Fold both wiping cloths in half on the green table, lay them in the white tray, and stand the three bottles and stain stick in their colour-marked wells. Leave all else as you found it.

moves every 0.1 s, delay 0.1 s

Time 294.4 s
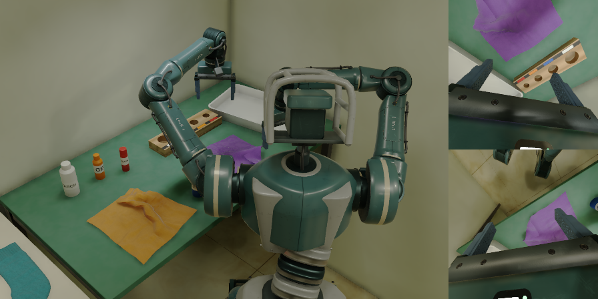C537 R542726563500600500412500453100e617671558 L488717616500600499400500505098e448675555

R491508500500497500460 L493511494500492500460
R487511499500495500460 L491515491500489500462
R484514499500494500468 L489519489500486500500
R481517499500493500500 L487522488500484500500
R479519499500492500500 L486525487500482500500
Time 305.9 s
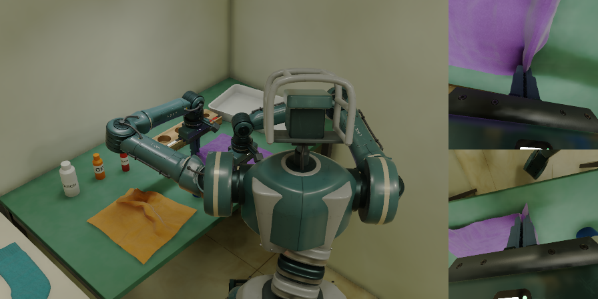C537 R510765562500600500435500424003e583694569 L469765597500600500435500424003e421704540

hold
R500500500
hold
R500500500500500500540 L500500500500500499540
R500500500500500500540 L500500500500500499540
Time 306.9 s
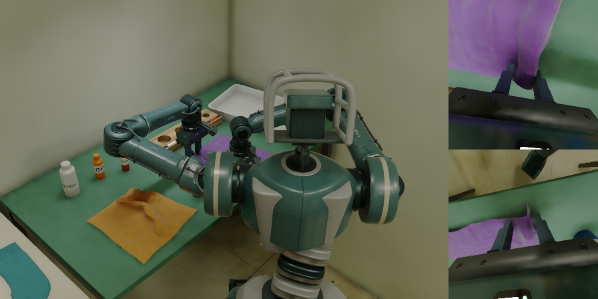C537 R509766562500600500435500424048e582694569 L469766597500600500435500424044e421705539

hold
R500499500 L500499501
R500494500 L500494501
R501488502e502492497 L501488502
R507482508e509489498 L506483507
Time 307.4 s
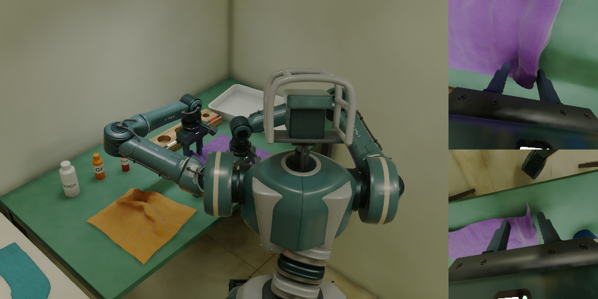C537 R509765562500600500435500424050e583692568 L469765597501600500435500424050e421704539

R513481515 L513481515
R520487523 L521486523
R524496527 L524496527e523484529
R522508526 L522509525
R518516520 L517516520
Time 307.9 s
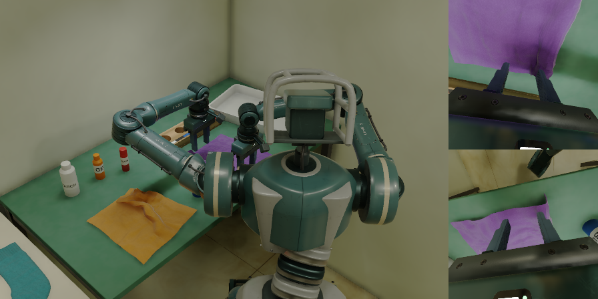C537 R518759572499600500435499424050e593692570 L477759607500600500435500424050e430698551

R510519511 L510518511
R504515504 L504515505
R500509501 L500509500
hold
hold
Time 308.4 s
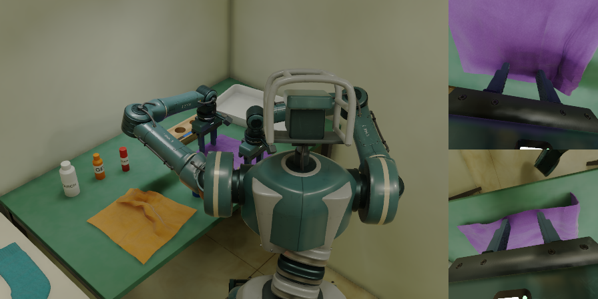C537 R522766576500600500435499424050e595695572 L481766611500600500435500424050e432699555

L500500500
R500500501500499500500 L499501500500499500500
R501502506500495500500 L493503501500495500500
R502504510500492500500 L488505501500491500500
R502507509500494500500 L490507501500493500500
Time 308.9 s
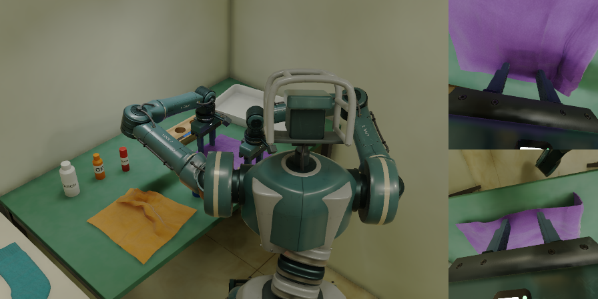C537 R522767578499600500440499420050e595696572 L478767611500600500440500420050e431700554

R501507504500497500500 L496508500
R500506501 L500507500
R500504500 L500505500
R500503499 L500504500
R500503500
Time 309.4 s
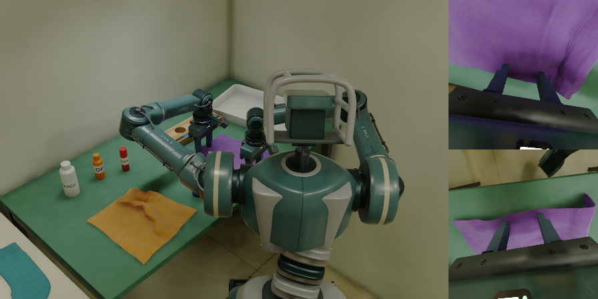C537 R522769579499600500442500419050e595698573 L477769611500600500442500419050e431701554

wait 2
R500503500500500500495 L500504500500500500495
hold
R500503499499500500495 L500504501500500499495
hold
R500503500499500500495 L500504501500500500495
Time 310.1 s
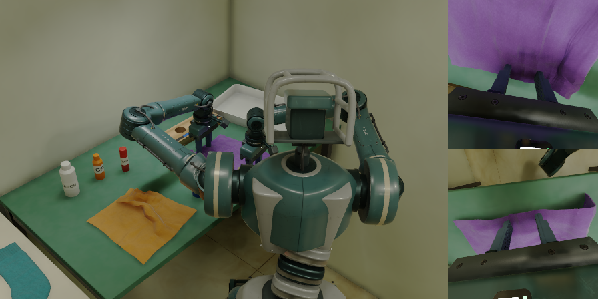C537 R522769579499600500442500419043e595698573 L477769611500600500442500418043e431701554

hold
R500503500500500500495 L501504500500500500495
hold
R499503499500500500495 L500504500500500499495
hold
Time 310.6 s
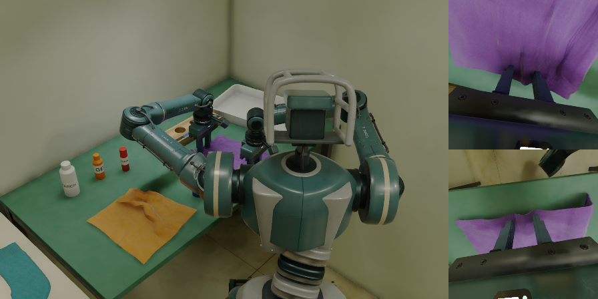C537 R522769579500600500442500419029e595698573 L477769611500600500442500418030e431701554

R500503500499500500495 L500504500500500500495
hold
R500503500500500500495 L500504501500501500495
hold
R499503499500500500495 L500504500500500499495
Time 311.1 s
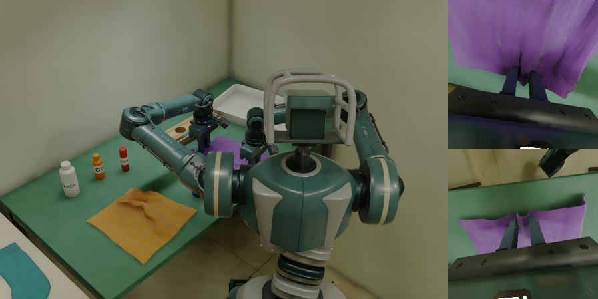C537 R522769579500600500442500419019e595698573 L477769611500600500442500419020e431701554

hold
R500503500499500500495 L500504500500500500495
hold
R500503500499500500497 L500504501500500500497
hold
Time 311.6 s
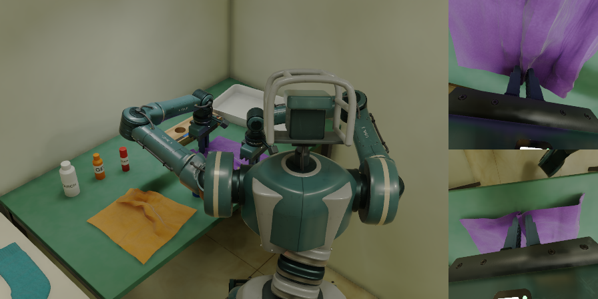C537 R522769579500600500442500419006e595698573 L477769611500600500442500418007e431701554

R500503500500500500497 L500504501499500500497
hold
hold
hold
hold
R500503501500500500505
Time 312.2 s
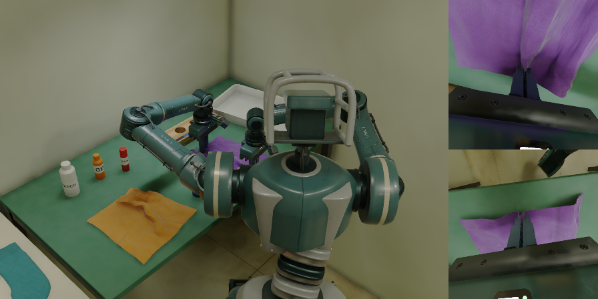C537 R522769579499600500442500419002e595698573 L477769611500600499442499418003e431701554

R500500501 L501502501
R500496501 L501497501
R500490501 L501491501
R500485500 L500485500
R501486499 L500486500
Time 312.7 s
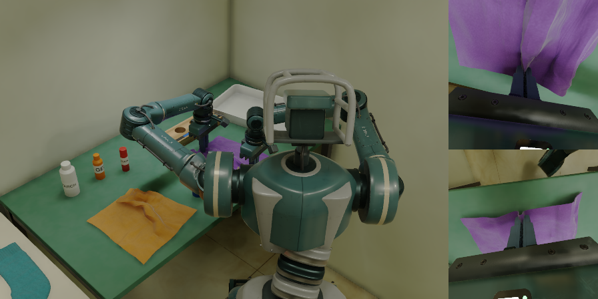C537 R522767579499600500442500419003e596697572 L478767611500600499442499418002e431700554

R500493500
hold
hold
hold
R500496499 L500495499
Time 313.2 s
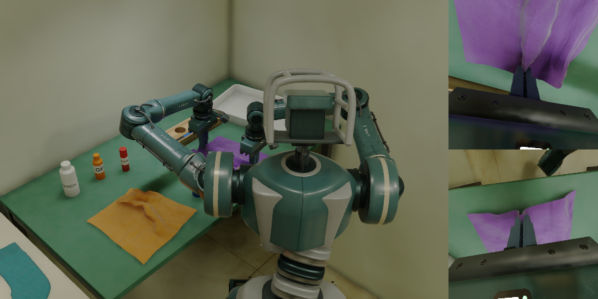C537 R522764579499600500442500419003e596696572 L477764611500600500442500418002e431699553

R500490499 L500489499
R499480499 L499479498
R498471498e498483494 L498472498
R498465497500500499500 L498465497
R498463497 L499462497501501500500e500486493
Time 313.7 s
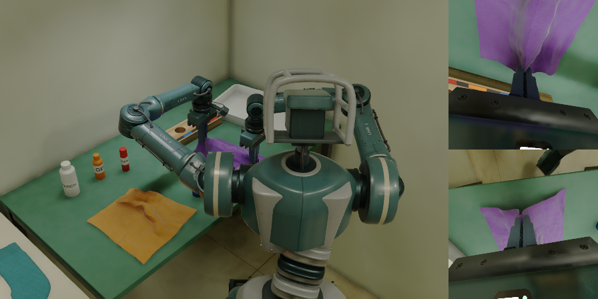C537 R522753578500600500442500419003e596690570 L477753610500600500442500418002e431696552

R498464498 L499463497e501486494
R498467498 L499467497e502488495
R498476498 L499476498
R499486499 L500486499
R501498502 L501498502
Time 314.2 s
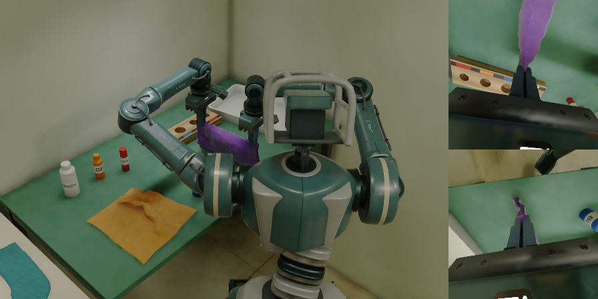C537 R521738577500600500442500419003e595684567 L477738609500600501441500419002e431691549

R504508506 L504507505
R508517511 L508517511
R511523515 L511524516
R515526520 L514526520
R517526522 L516526522
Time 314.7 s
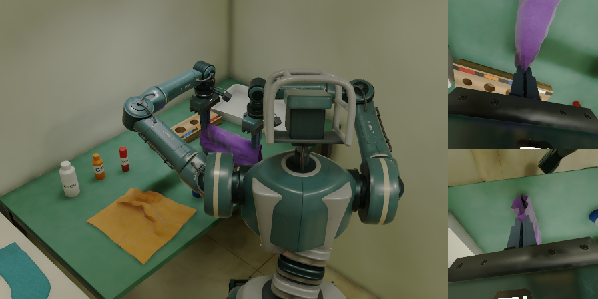C537 R525747583500600500442500419003e599689570 L481746615500600500442500419002e435693555

R518525524e513512506 L518525523
R517524523 L517524523
R516523522 L516522521
R515522520 L515522520
R514521520 L514521519
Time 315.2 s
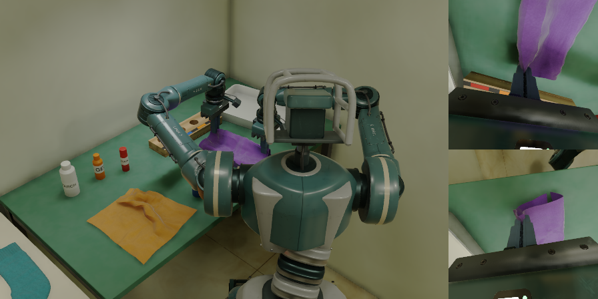C537 R534759595500600500442500419003e605696573 L489759626500600500442500419002e445696566

R513521518 L513521518
R510516514 L511516514
R508511510500500500540 L508511510500500499540
R504506505500499500540 L504505505500500499540
R501502501500500500539 L501502501501500500540
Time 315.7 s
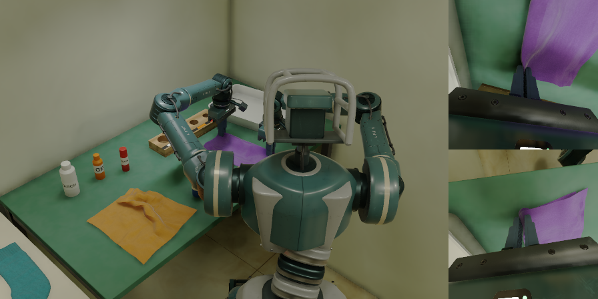C537 R538766601500600500442500418016e607701574 L494766633501600500442500419012e452700572

L500500499501500500534
L499500500500500500500
R500500500
hold
hold
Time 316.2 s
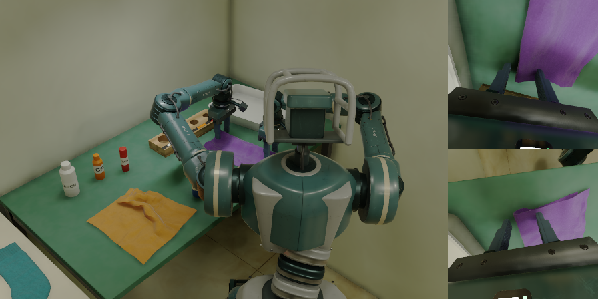C537 R538766601500600500442500419046e607701574 L494766633500600500442501419046e452700572

R500499500 L500499500
R500495501 L501495501
R501488503 L502488502e504493500
R502477503e500486496 L502477502e505487499
R503467502 L502466502
R503457499 L503457500
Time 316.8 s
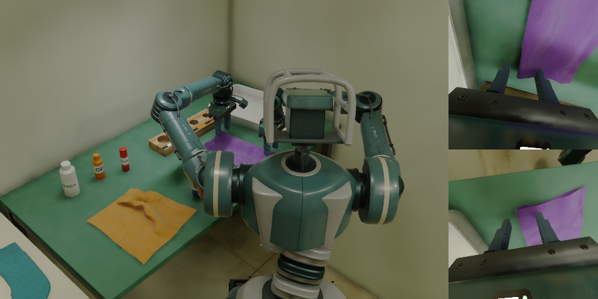C537 R539760602500600500442500419046e607696573 L495760634500600500442500419046e453696571

R504453495500499500504 L504454495500499500504
R512458486500496500500 L508459480500496500500
R521468476500493500500e525480489 L513467465500493500500
R528480468500491499500 L516479454500491500500
R530487464500490499500 L519487449500490500500e486484481
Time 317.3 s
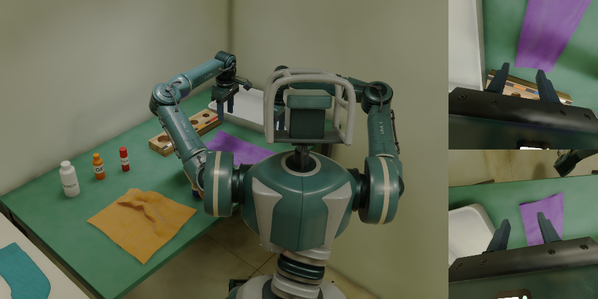C537 R545740595500600500447500415050e617687568 L499739624500600501447501415050e450687565

R531491463499490500500 L520492448499490500500e488485482
R531492463499490500500 L521492447499490500500e491486484
R531492464499490500500 L521492447499490500500e493487486
R530492464500490500500 L521492446499490500500e496487487
R530491464500490500500 L522492446499490499500e499486488
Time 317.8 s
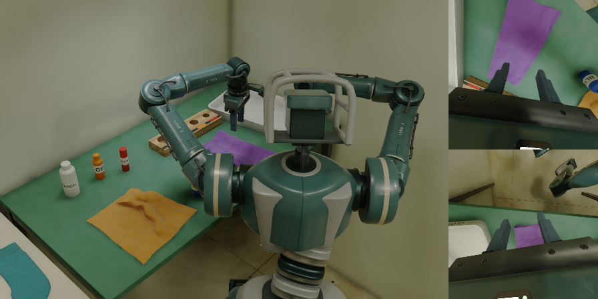C537 R561735577500600500463500407050e636684560 L509734597500600501463501407050e446679557

R529492464499490499500 L522492447500490499500e502484488
R526492467499491499500 L521492451500491500500
R523493472499492500500 L518493457499492500500
R517495480499494500500 L514495468499494500500
R510498487 L509497480499496499500
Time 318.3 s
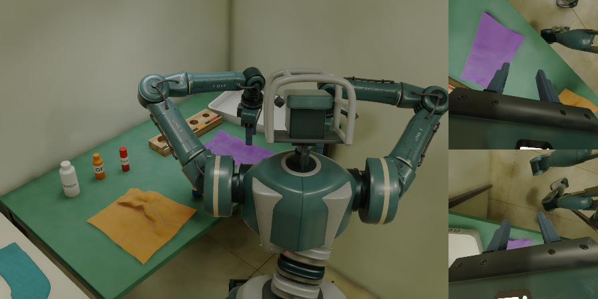C537 R575730560500600500479500402050e649685551 L520730572500600501478501402050e448672552

R504499494500498499500 L504499491
hold
R500500500500500500500
hold
hold
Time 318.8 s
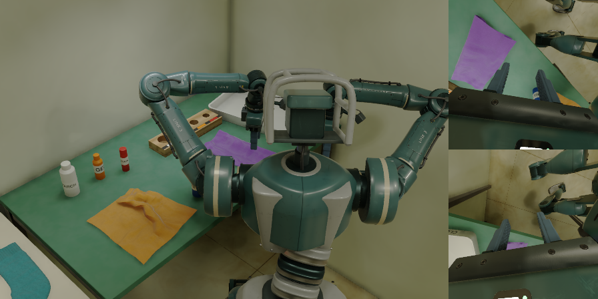C537 R577730558501600500481500402050e650685550 L521730569500600500481501402050e448671552

B500501504
R500500501 B500502512
B501504521
B501505530
R500500500 B501507539
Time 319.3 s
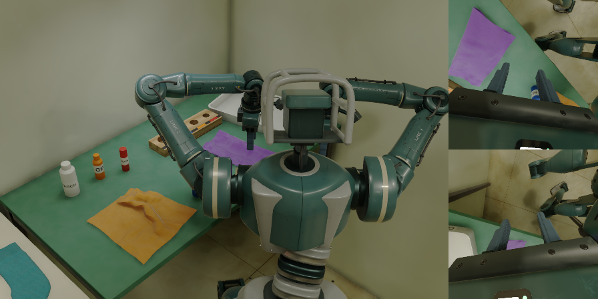C537 R572730560500600500486500401050e646685556 L516730568500600500486500401050e444671547

B501508547
B502510554
B502511560
B502512566
B502513572
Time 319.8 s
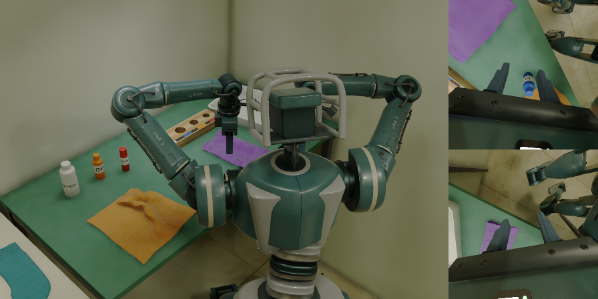C537 R552730565501600500506500400050e625685576 L496730561500600501506500400050e429671526

B502514577
B502515581
B502515584
B502516586
B502516586
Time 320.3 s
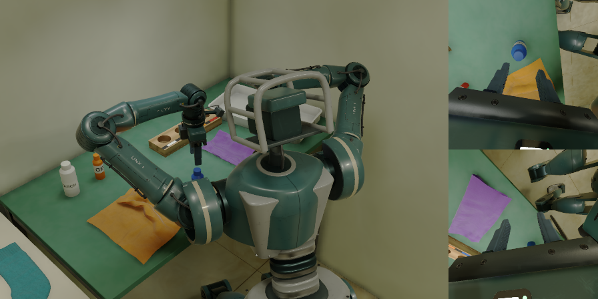C537 R523730564500600500535500406050e589685596 L470730545500600501535500406050e416671492

B502516586
B502515586
B502515584
B502515581
B502514577
